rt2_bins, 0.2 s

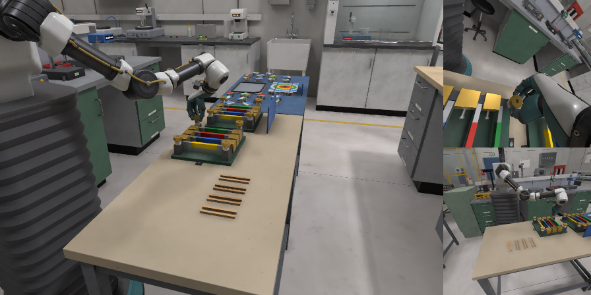R 529 -311 935, 0 0 -100, 11 99 0, 24, tips 15 29 124, 21 68 125, 4 67 125, -12 64 122, -28 67 110. Base. Camera -470 -1043 1381, 77 47 -43, 52 -86 -1

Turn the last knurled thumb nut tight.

0 128 127 128 127 127 99 233 128 127 128 128 128 127 128 129 128 128 128 128 128 128 128 128 128 128
